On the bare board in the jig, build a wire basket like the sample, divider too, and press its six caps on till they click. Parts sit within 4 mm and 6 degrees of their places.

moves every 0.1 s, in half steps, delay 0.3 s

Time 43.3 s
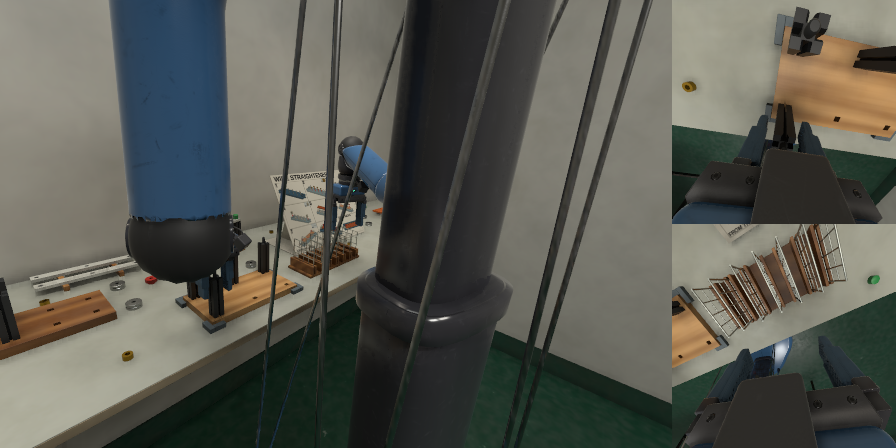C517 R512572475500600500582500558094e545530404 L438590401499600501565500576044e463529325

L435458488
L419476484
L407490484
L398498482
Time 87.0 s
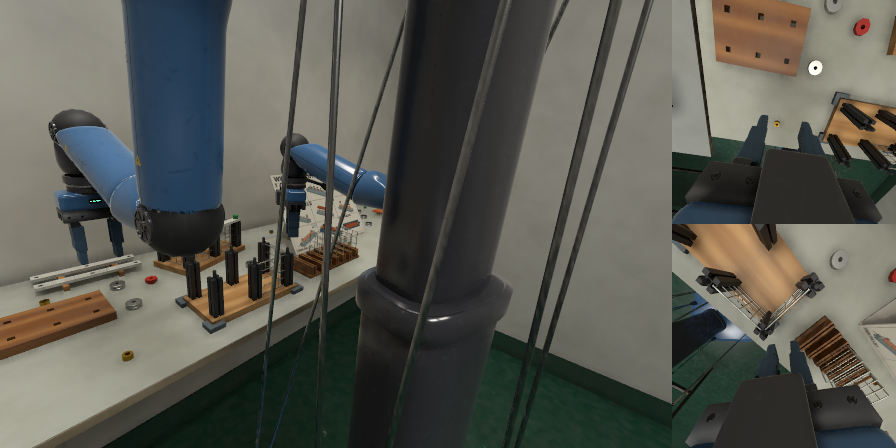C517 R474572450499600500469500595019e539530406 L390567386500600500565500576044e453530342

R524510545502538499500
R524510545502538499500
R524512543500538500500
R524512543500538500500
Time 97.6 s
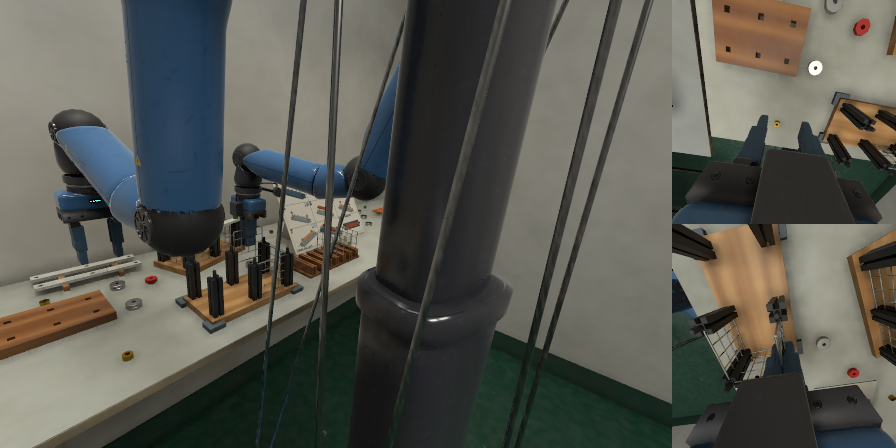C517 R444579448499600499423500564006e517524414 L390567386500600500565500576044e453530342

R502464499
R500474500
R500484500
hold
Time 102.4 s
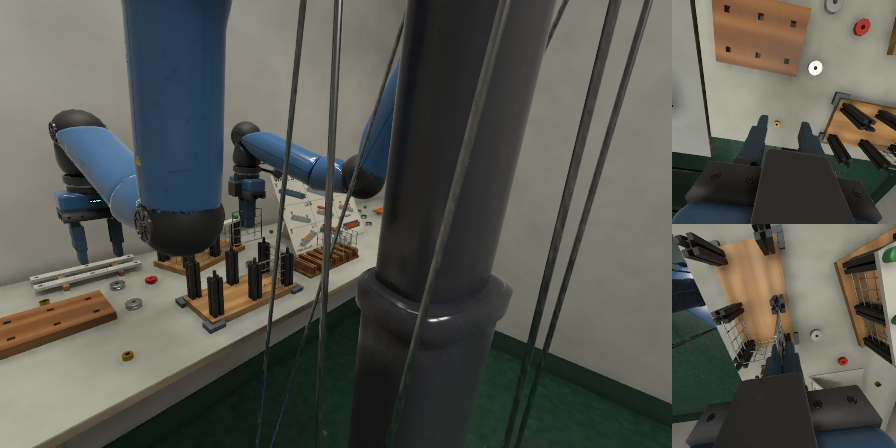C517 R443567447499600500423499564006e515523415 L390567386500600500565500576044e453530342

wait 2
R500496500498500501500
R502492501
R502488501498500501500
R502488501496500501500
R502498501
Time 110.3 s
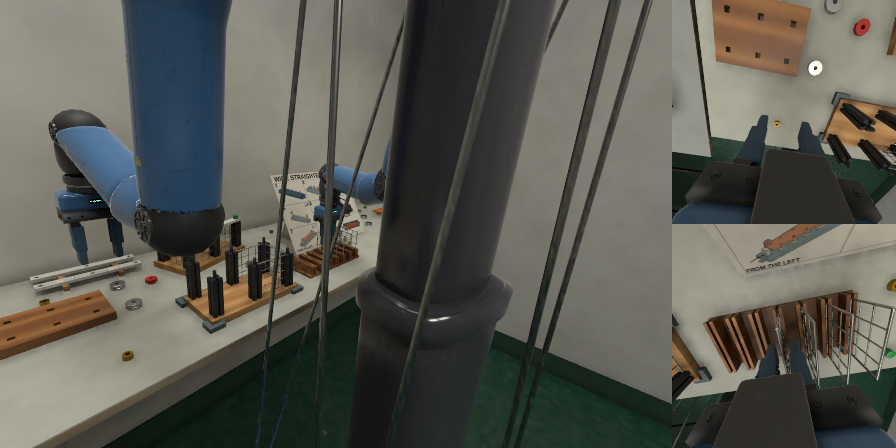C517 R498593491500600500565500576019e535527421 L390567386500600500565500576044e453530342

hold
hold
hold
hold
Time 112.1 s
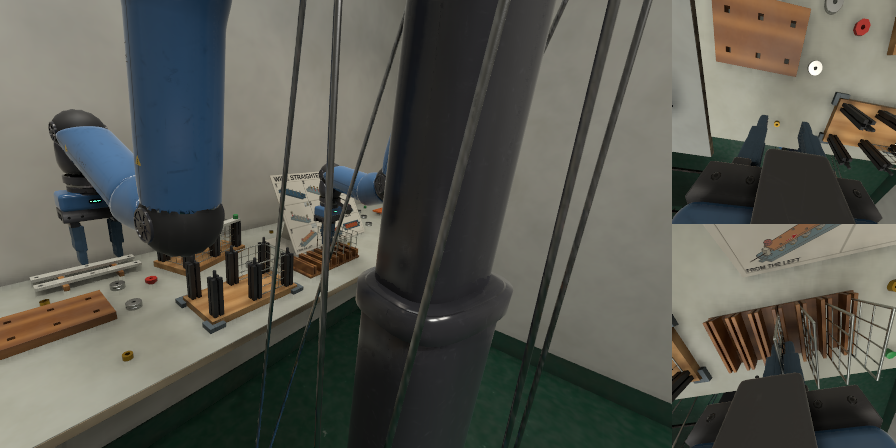C517 R498593491500600500564500577006e536527421 L390567386500600499565500576044e453530342

R481418474
R466438459
R452460443
R439480427
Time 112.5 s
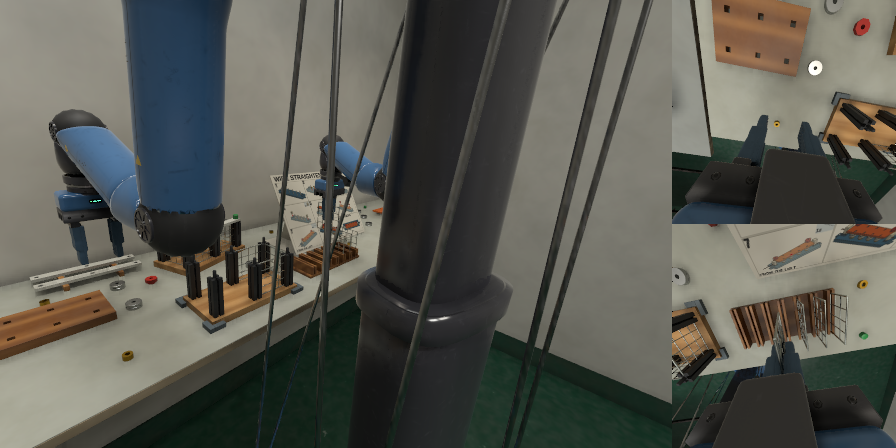C517 R497569490500600501565499576006e535527421 L390567386500600499565500576044e453530342

R431492419501500502500
R428498416
R428500416
R428500416
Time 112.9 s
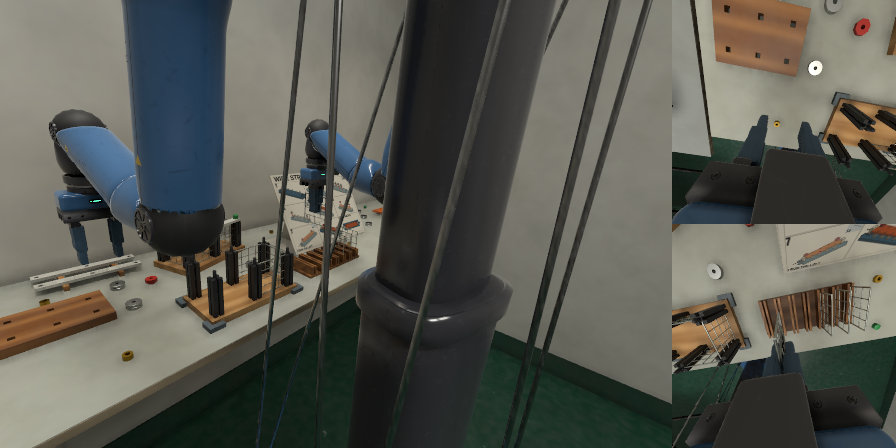C517 R485562476501600501564499576006e533527418 L390567386500600499565500576044e453530342

R427500414
R427500414498500501500
R428500416
R430500417
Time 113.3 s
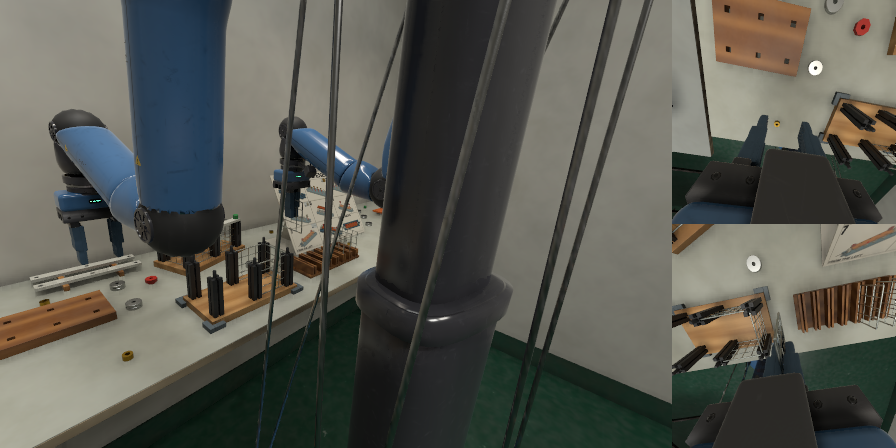C517 R469562458500600501565499576006e531528412 L390567386500600499565500576044e453530342

R437502426498500501500
R446504436
R458506451
R470508467
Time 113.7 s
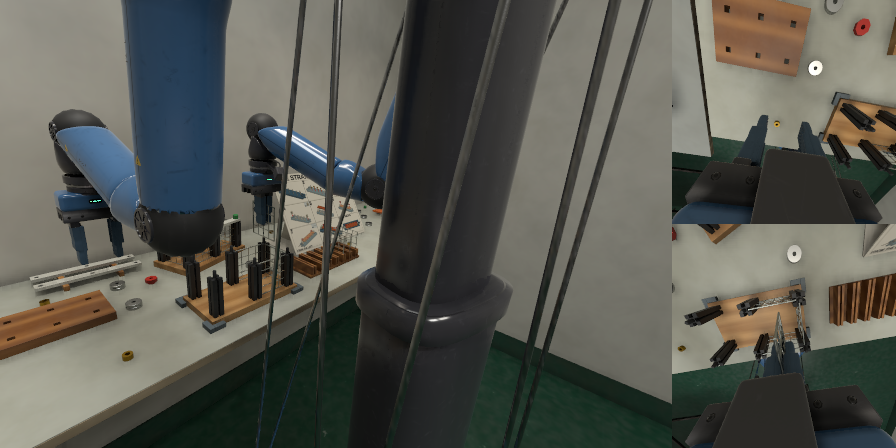C517 R454562439501600501564499576006e525527410 L390567386500600499565500576044e453530342

R483510482
R494510491
R499508496
hold
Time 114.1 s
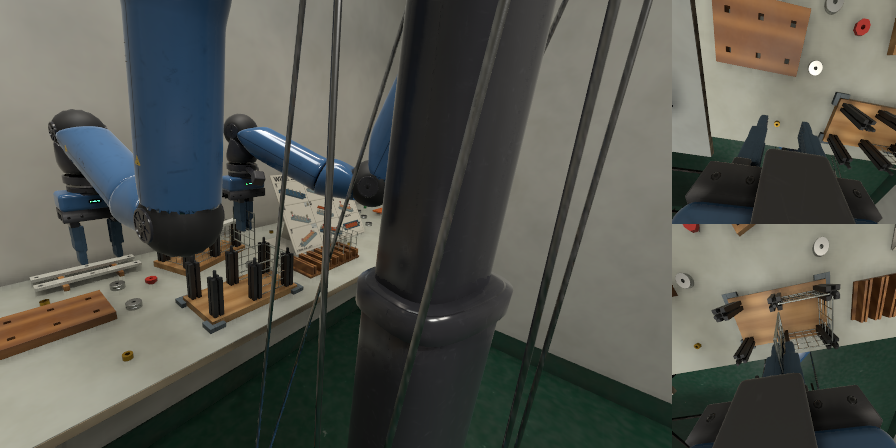C517 R446564430501600500565499576006e520526408 L390567386500600499565500576044e453530342

R500502500
hold
hold
hold
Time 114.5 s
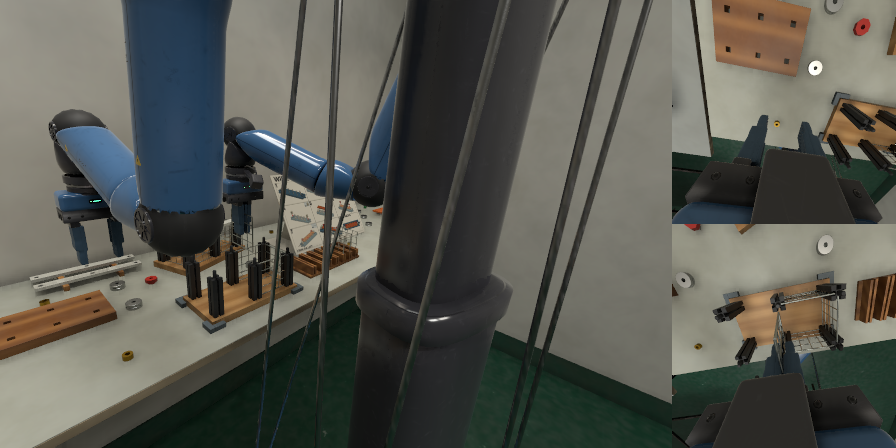C517 R445565429500600500565500576006e520526408 L390567386500600500565500576044e453530342

hold
R500500500
R500502500
R500504500
R502508499
R502516499
R500522500
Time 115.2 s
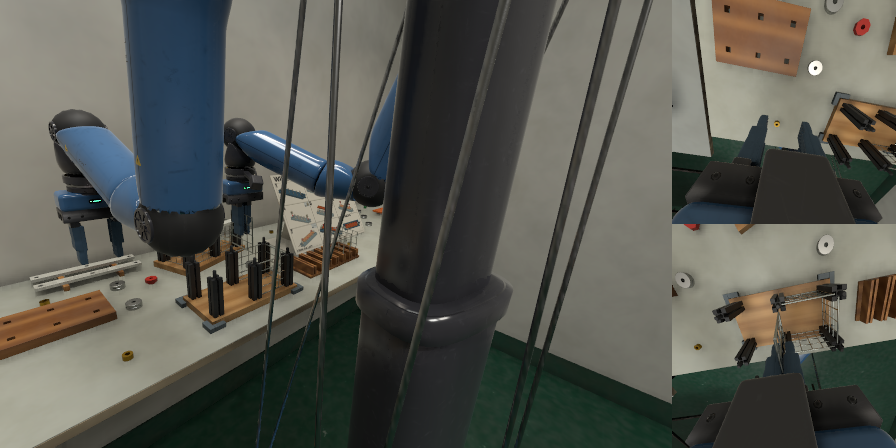C517 R445566429500600500565500576006e520526408 L390567386500600500565500576044e453530342

R500526500
R500530500
R500538500
R502548499
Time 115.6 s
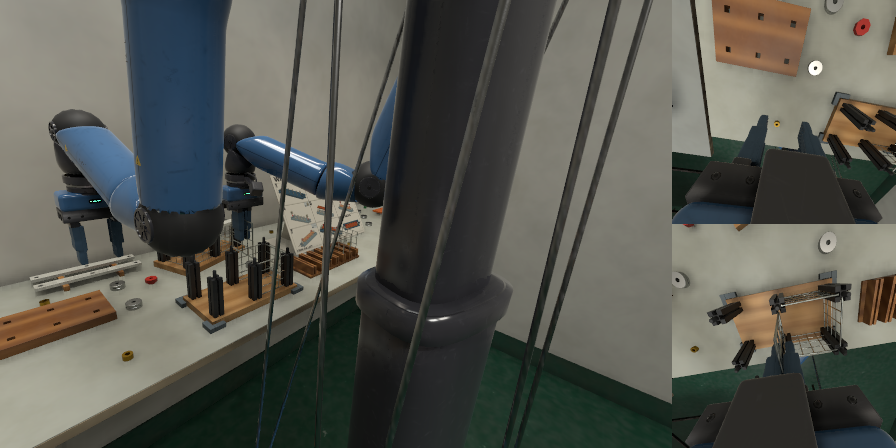C517 R445570429500600500565500576006e521526408 L390567386500600500565500576044e453530342

R502560499
R500568500
R500564500
R500552500
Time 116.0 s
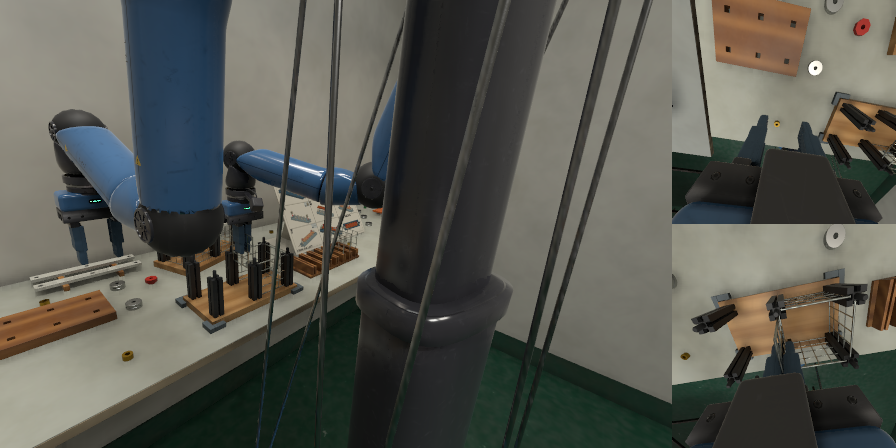C517 R445580429501600500565499576006e522526407 L390567386500600500565500576044e453530342

R500538500
R500524500
R500512500
R500506500
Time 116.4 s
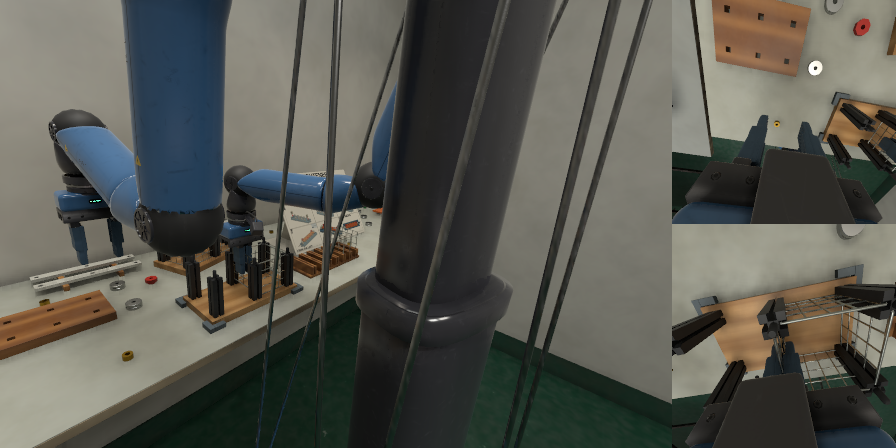C517 R445593429501600500565500576006e522526407 L390567386500600500565500576044e453530342

hold
hold
R502500499500500500514
R502500499500500500513
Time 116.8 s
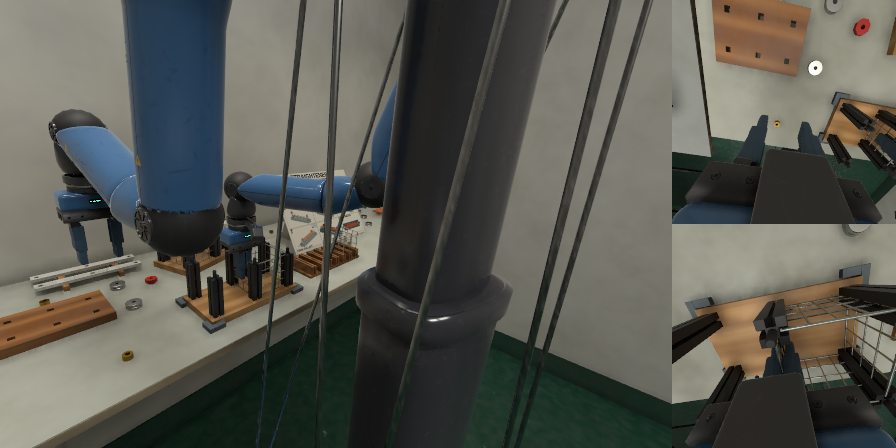C517 R445596429500600500565500576006e521526408 L390567386500600500565500576044e453530342

hold
hold
R500500500
hold
hold
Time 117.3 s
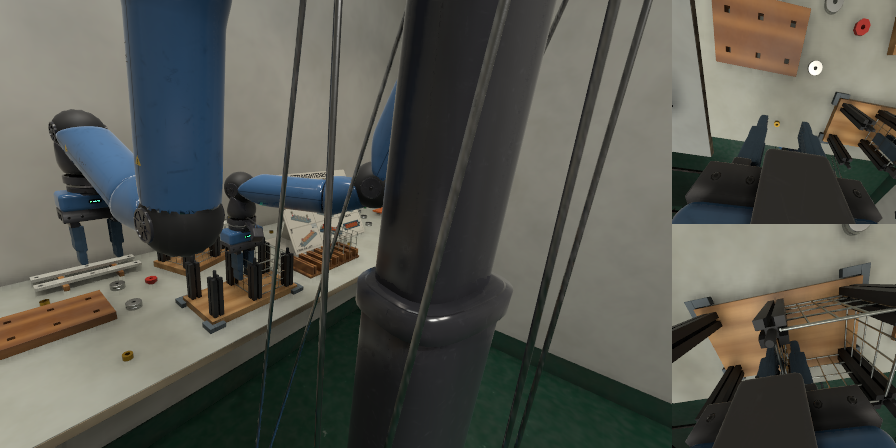C517 R445596429501600500565500576019e522526408 L390567386500600500565500576044e453530342

hold
R500480500
R500458500
R502434501
R508416506
R518420520
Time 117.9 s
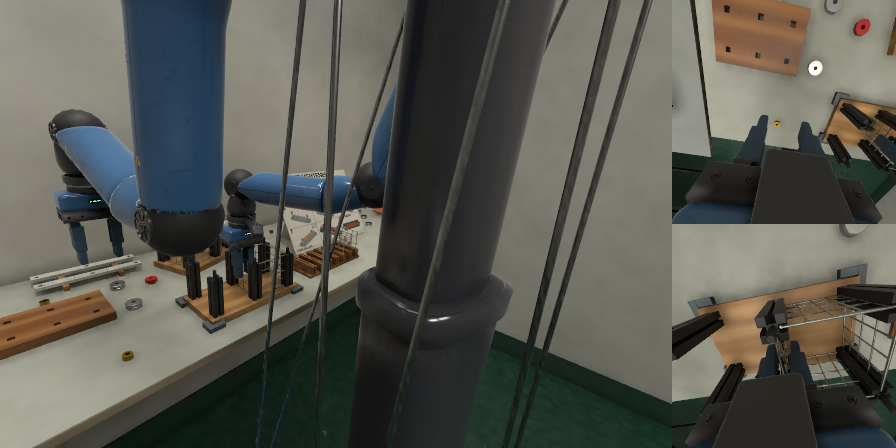C517 R445593429500600500565500576019e522526408 L390567386500600500565500576044e453530342

R528438534
R540460549
R554480562
R563494572
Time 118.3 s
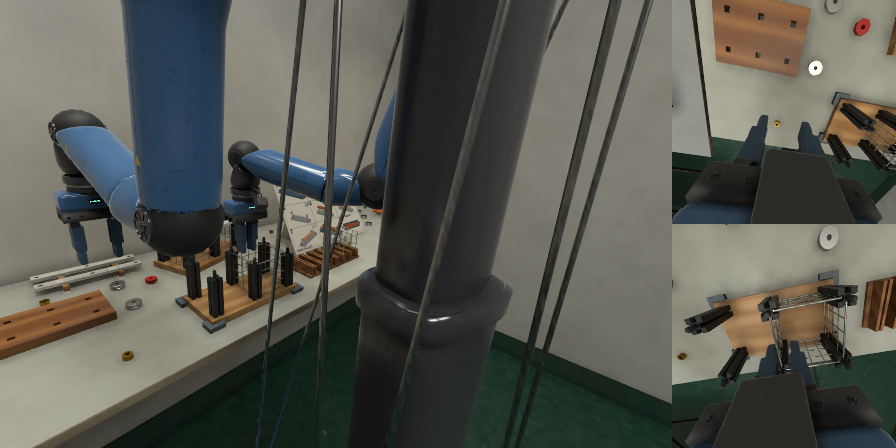C517 R448576432500600500564500576019e523527408 L390567386500600500565500576044e453530342

R566502578500500500500
R569508581
R567512581
R567514581
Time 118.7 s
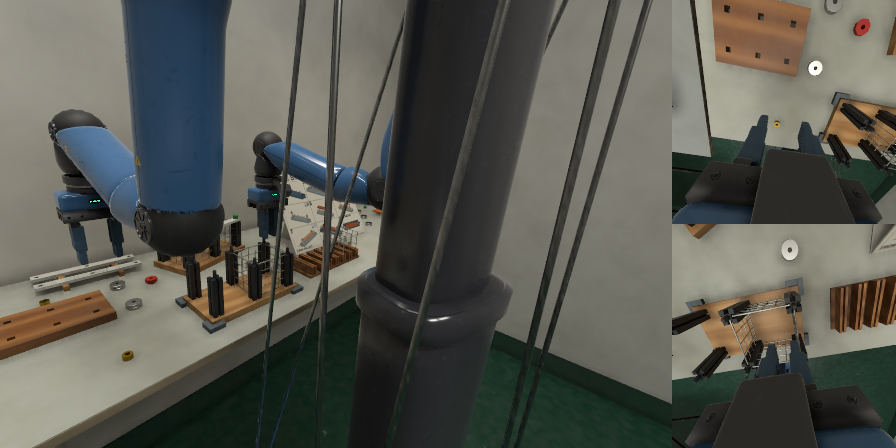C517 R460572447500600500565500576019e529528409 L390567386500600500565500576044e453530342

R570516583
R572516582
R570516583
R570514585
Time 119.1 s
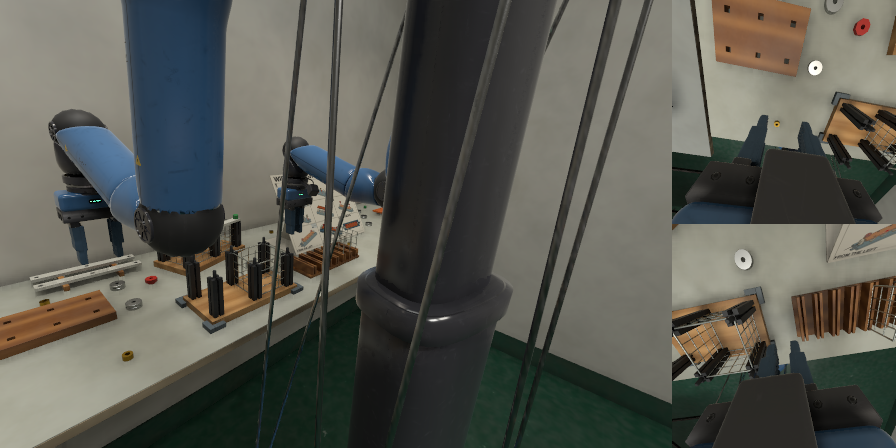C517 R475575465500600499564501576019e534528412 L390567386500600500565500576044e453530342

R570514583
R567514581
R561514575
R546510556
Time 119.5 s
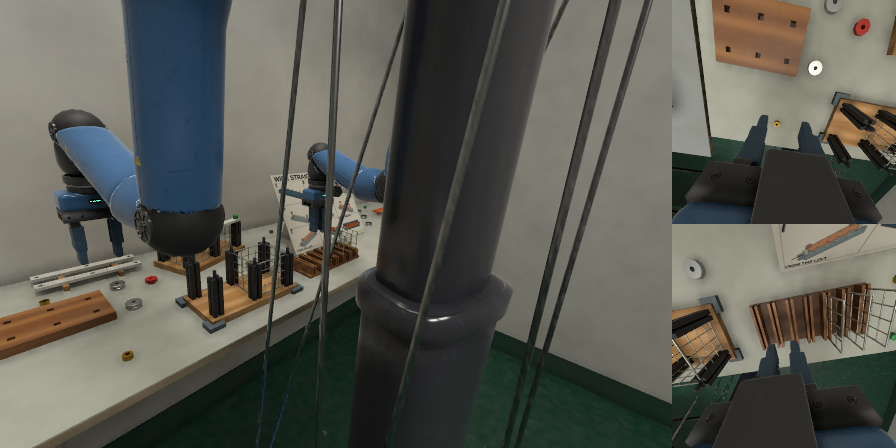C517 R489578481500600499564501576019e535528416 L390567386500600500565500576044e453530342

R530506535
R513502517
R503500505
hold
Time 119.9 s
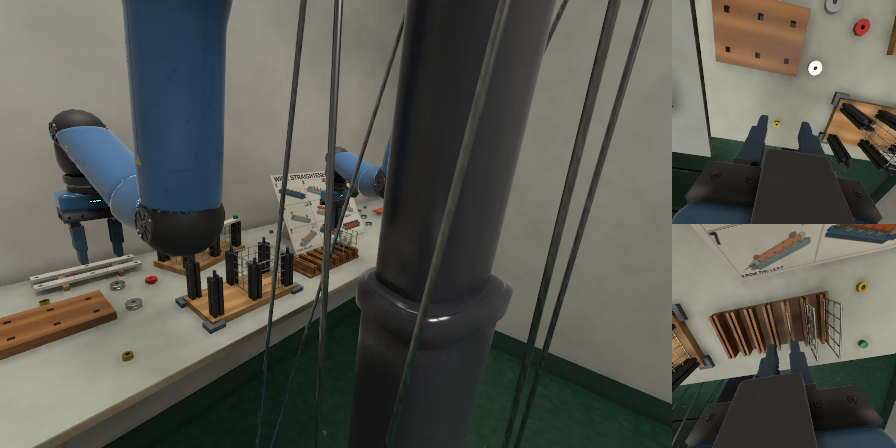C517 R502581497500600499564501576019e536526424 L390567386500600500565500576044e453530342

hold
hold
R500508500
R500520500
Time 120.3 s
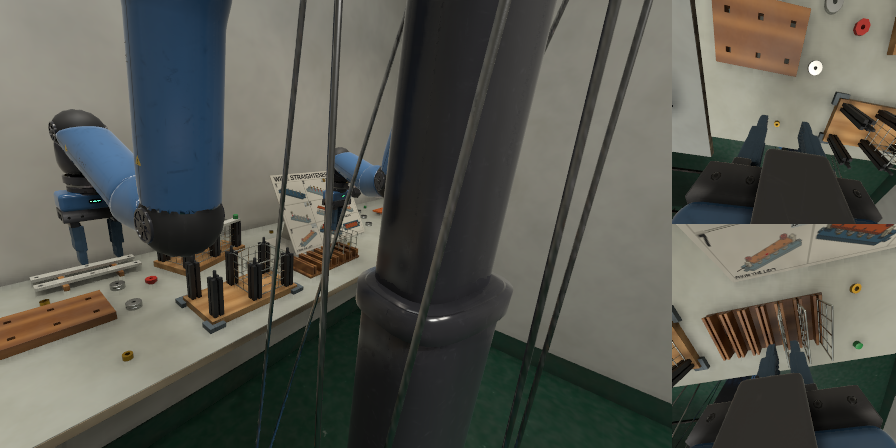C517 R504581498500600500564500576019e536526425 L390567386500600500565500576044e453530342

R499536498
R498548501
R498554501
R500550500
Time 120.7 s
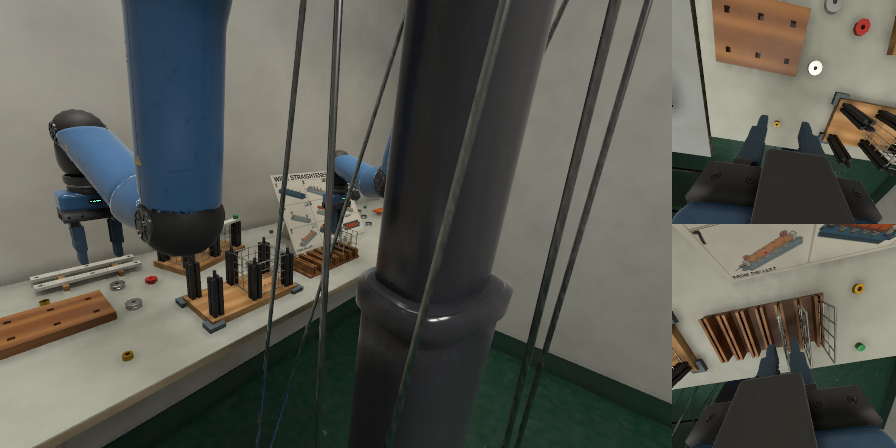C517 R504585498500600500565500576019e536526425 L390567386500600500565500576044e453530342

R500536500
R500522500502500501481
R500510500
R501504498
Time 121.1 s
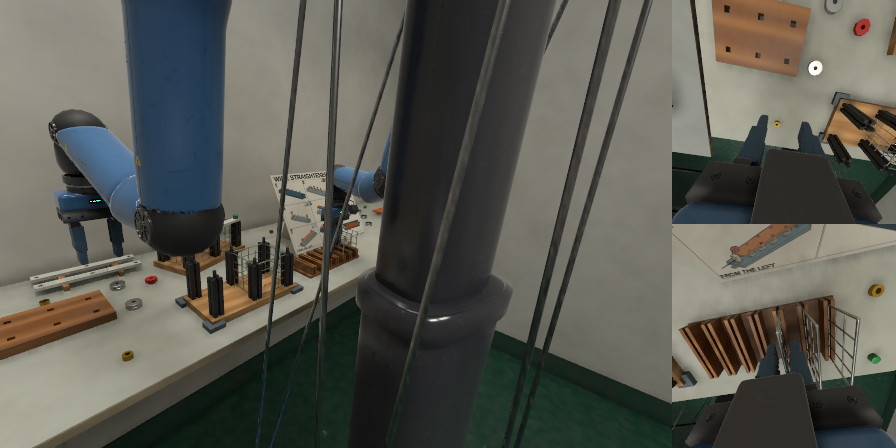C517 R503596498500600499565500576019e536526426 L390567386500600500565500576044e453530342

hold
hold
hold
hold
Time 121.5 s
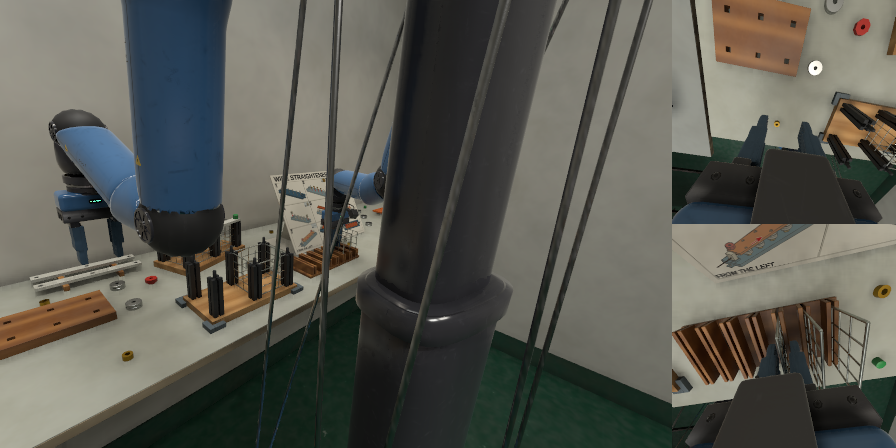C517 R503598498499600501564500576011e536526426 L390567386500600500565500576044e453530342

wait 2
R500480500
R500456500
R500426500
R499402498
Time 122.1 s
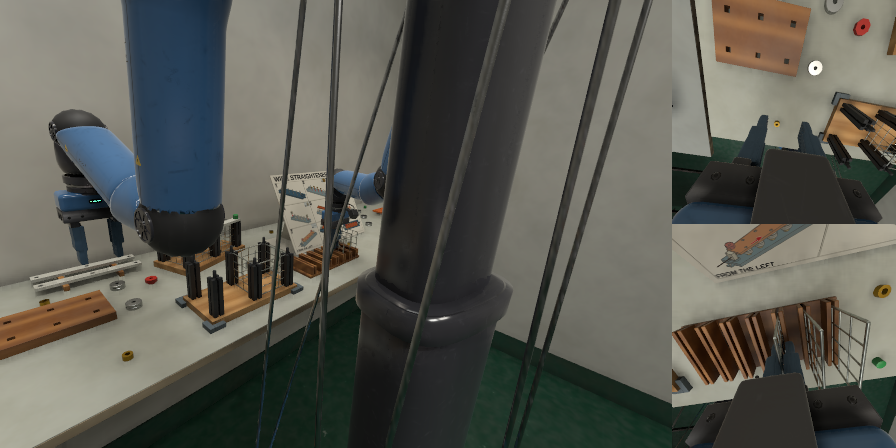C517 R503598498500600500564500576006e536526426 L390567386500600499565500576044e453530342

R498396494498498499500
R495402489498494499500
R486418479498488501500
R477438467500482500500
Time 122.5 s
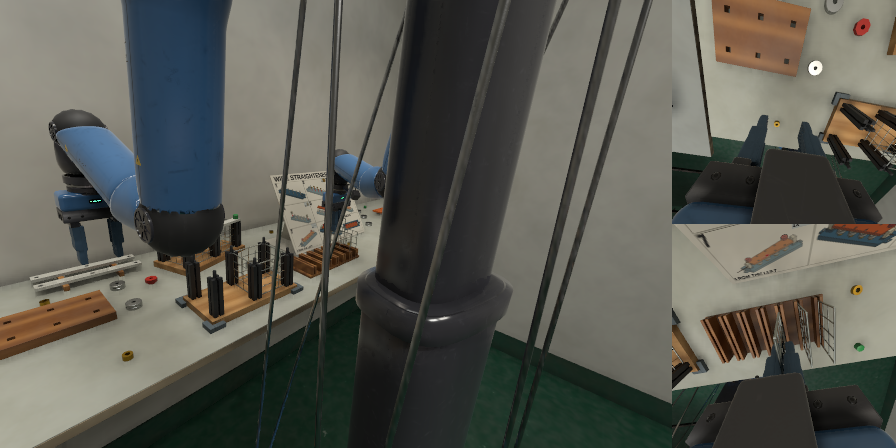C517 R503580498499600501564500577006e536526424 L390567386500600499565500576044e453530342

R468462451499474498500
R460480436498468501500
R455492431501466502500
R452498428502464501500
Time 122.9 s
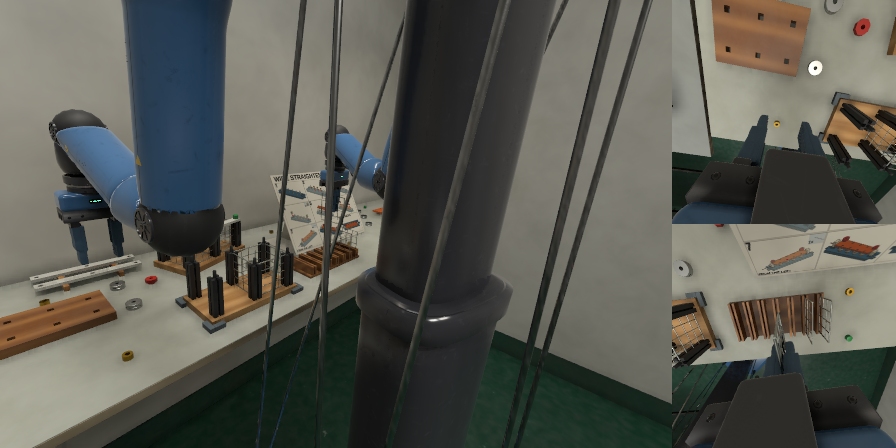C517 R500565494499600501558500582006e535526424 L390567386500600499565500576044e453530342

R451500426502462501500
R451500426501460502500
R452500428501460502500
R452500428501462502500
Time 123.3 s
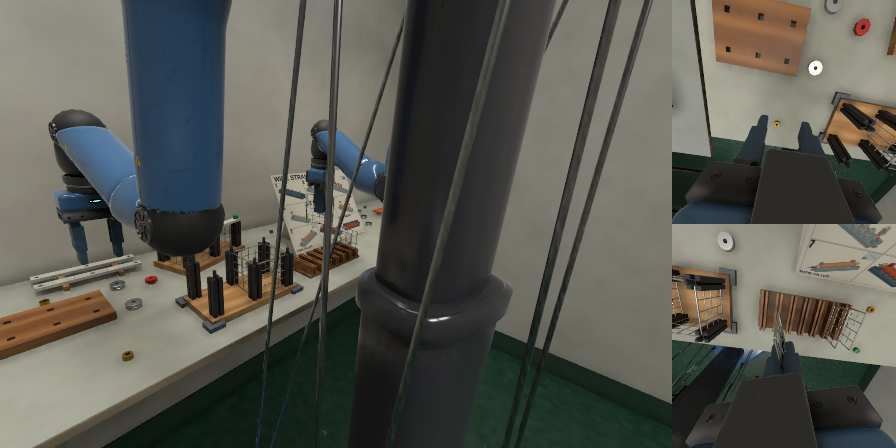C517 R489562477499600502531499595006e536528416 L390567386500600499565500576044e453530342

R451500426498462501500
R451498426498462501500
R451498426500462500500
R451500426500462500500
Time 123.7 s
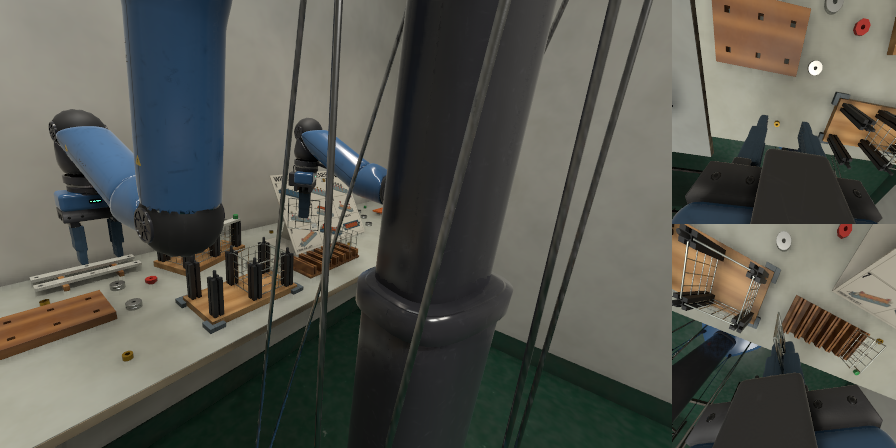C517 R479562461498600502502498600006e537529410 L390567386500600499565500576044e453530342

R453500426498462501500
R451500426498462501500
R452500428498462501500
R452500428498462501500
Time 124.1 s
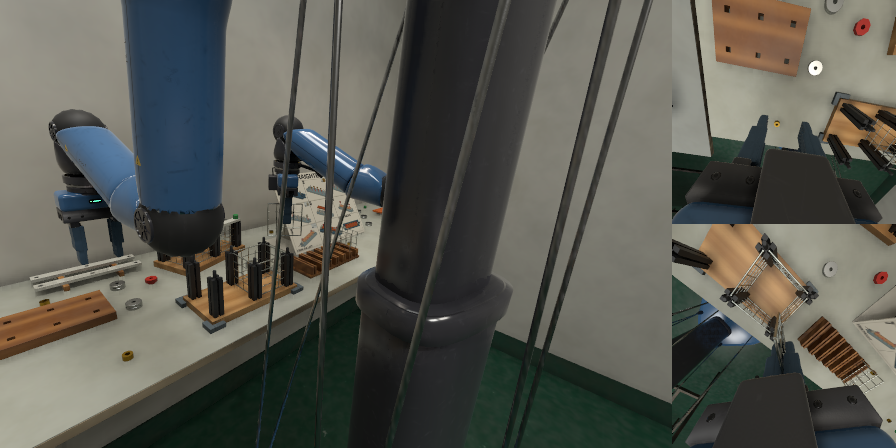C517 R468562444498600502472498596006e536529407 L390567386500600499565500576044e453530342

R451498426500462500500
R454500427499464498500
R458502437497468497500
R465502447497472497500
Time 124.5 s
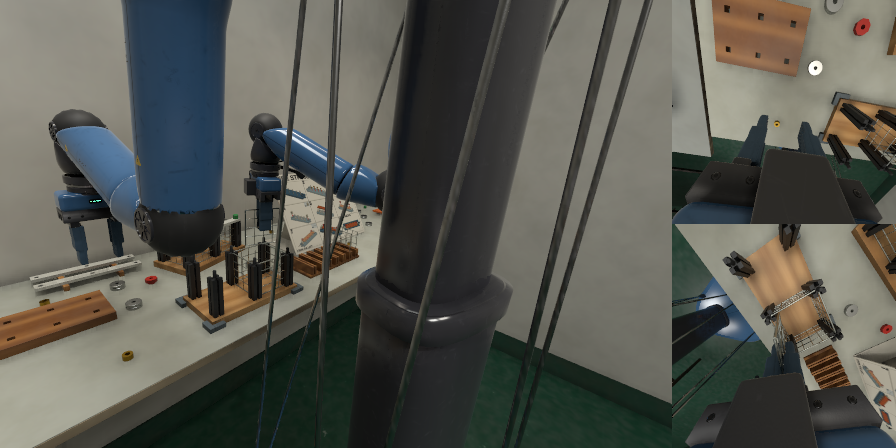C517 R457562428498600501446498584006e532529405 L390567386500600499565500576044e453530342

R475504459500478500500
R482508470500484500500
R490510484498492501500
R496510493498496501500
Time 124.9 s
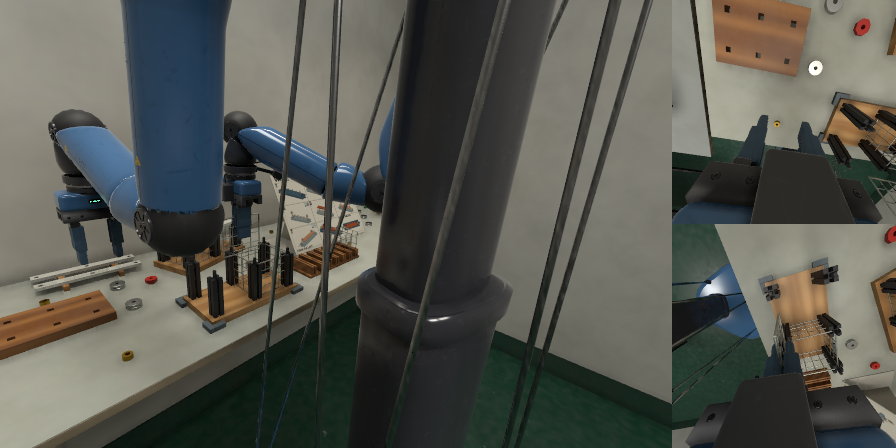C517 R449563415500600500429500570006e525527404 L390567386500600499565500576044e453530342

R499508498
R500506500
hold
hold
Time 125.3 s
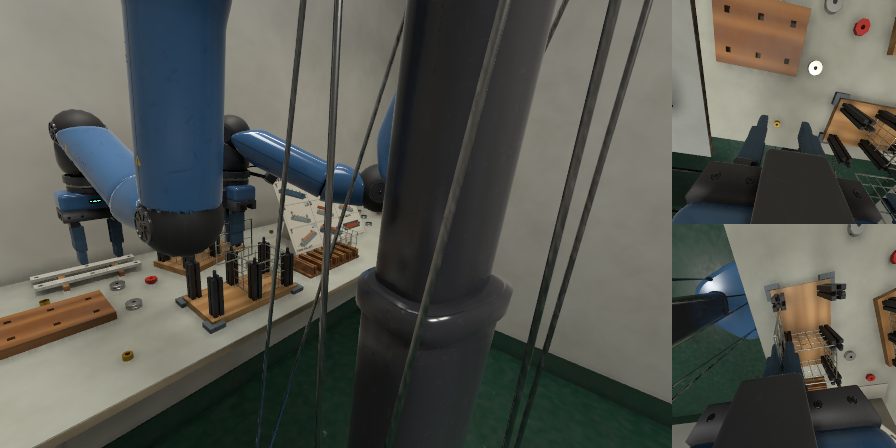C517 R447565411500600499423501564006e524527403 L390567386500600500565500576044e453530342

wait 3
R500500500
R500502500
R501506502502500501500
R502508501
R502514499
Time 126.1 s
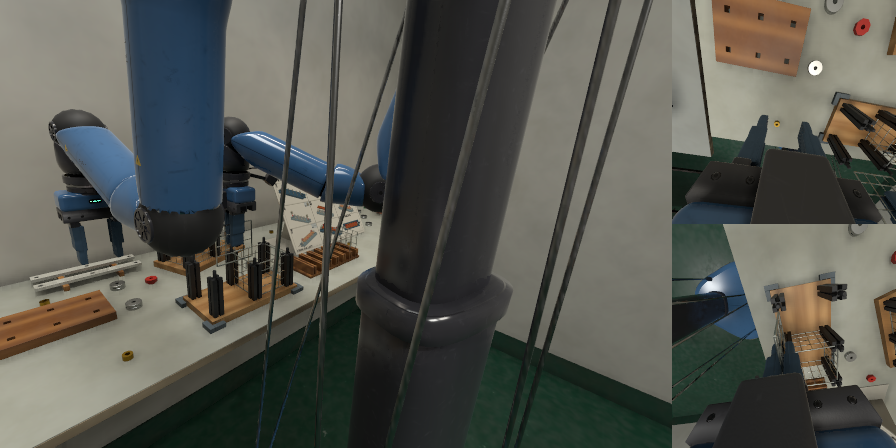C517 R447566411500600499423501564006e524527403 L390567386500600500565500576044e453530342

R500522500
R500528500
R500530500
R500538500
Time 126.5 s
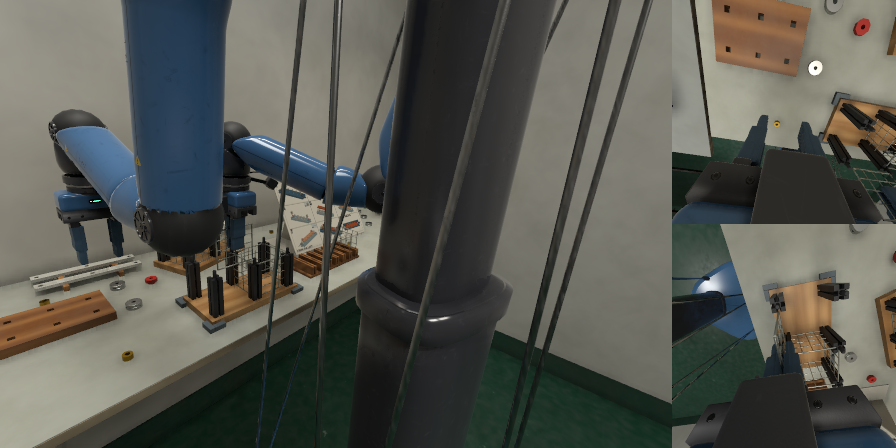C517 R447568411499600500423499564006e525527403 L390567386500600500565500576044e453530342

R500548500
R500560500
R500568500
R502564499
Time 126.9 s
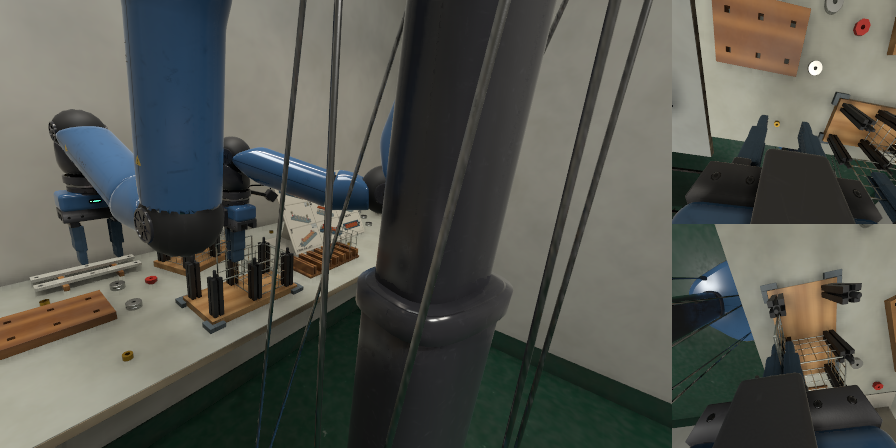C517 R447577411500600500423500564006e526528403 L390567386500600500565500576044e453530342

R502552499
R500536500
R500524500
R500512500
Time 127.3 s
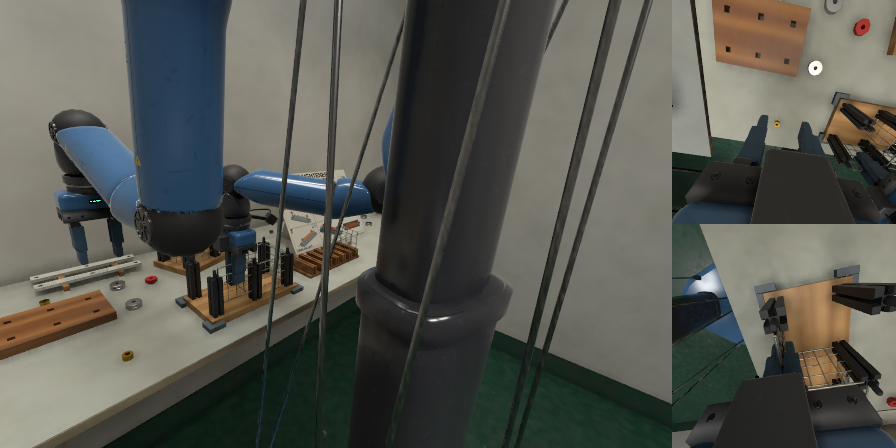C517 R447591411500600500423500564006e527528403 L390567386500600500565500576044e453530342

R502508499
hold
hold
hold
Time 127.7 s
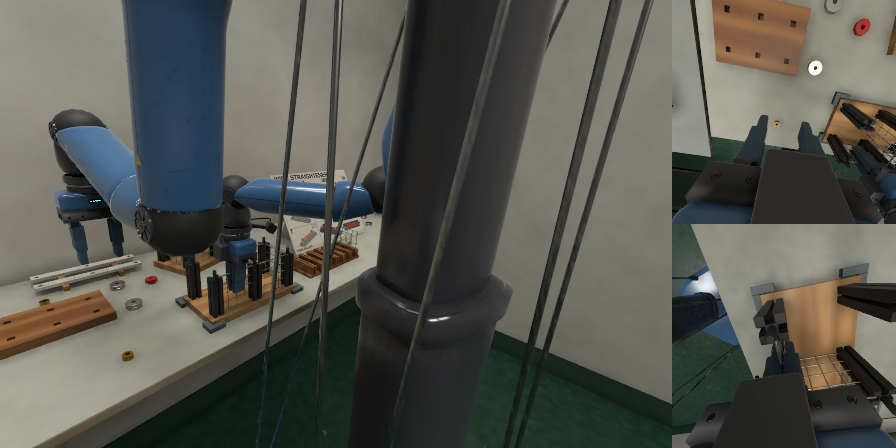C517 R447595411499600500423499564006e526528403 L390567386500600500565500576044e453530342

R502508499500500500514
R502508499500500500513
hold
hold
hold
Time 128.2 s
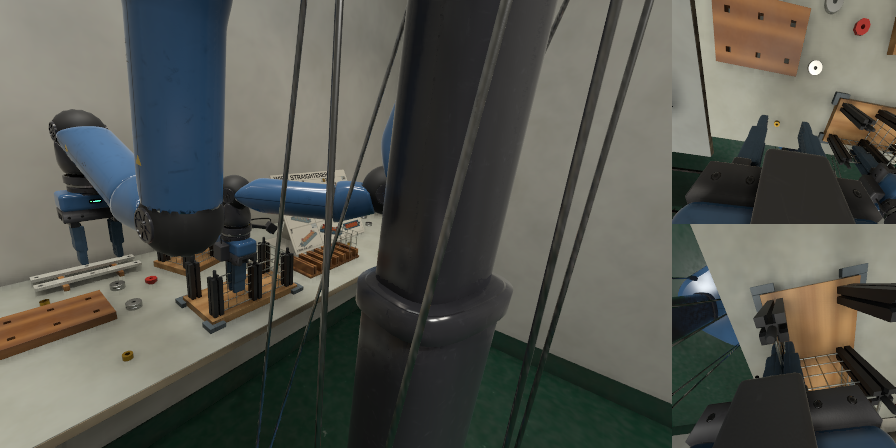C517 R447595411499600500423499564006e526528403 L390567386500600500565500576044e453530342

hold
hold
hold
R500480500
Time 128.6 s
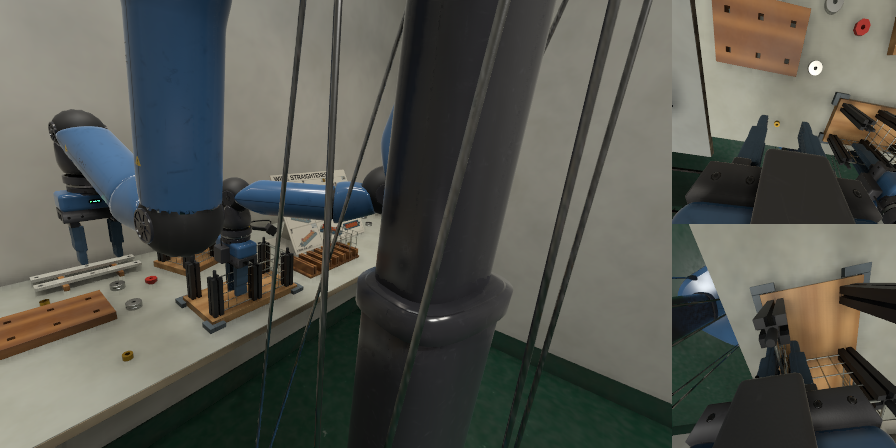C517 R447596411499600500423499564019e527528403 L390567386500600500565500576044e453530342

R500458500
R503432503500502500500
R506414509499504498500
R513420519499510498500
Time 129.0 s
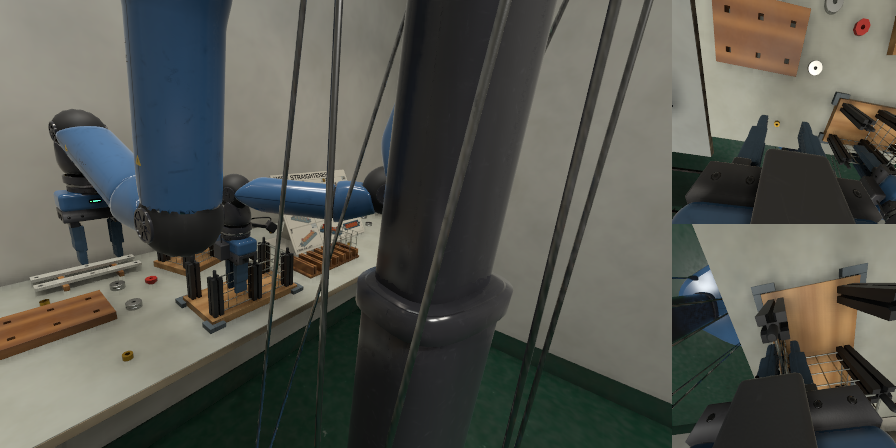C517 R447593411499600500423499564019e527528403 L390567386500600500565500576044e453530342

R521438534500518500500
R534460551500524500500
R544478565499530498500
R551492573499536498500
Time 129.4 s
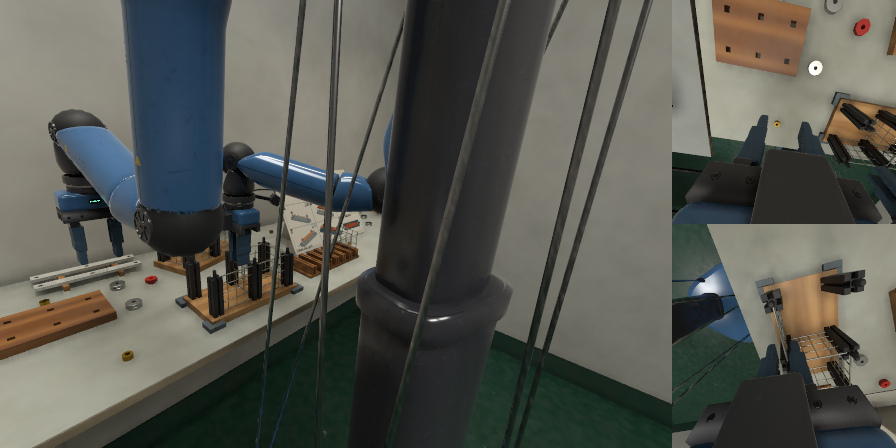C517 R449576414499600500427499569019e528528403 L390567386500600500565500576044e453530342

R552498577500538500500
R554500579500538500500
R552500579500538500500
R552502577502538499500
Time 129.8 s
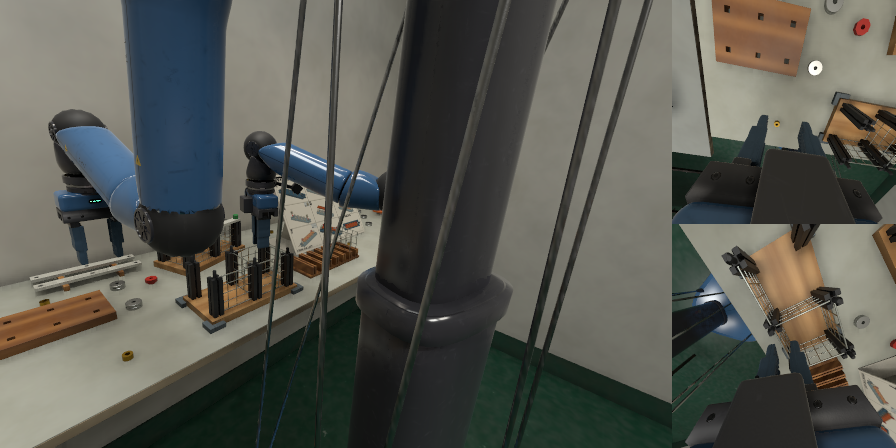C517 R459572429499600500446500584019e533529405 L390567386500600500565500576044e453530342

R552504579501538498500
R552506579501538498500
R552508579502538499500
R554510579502538499500
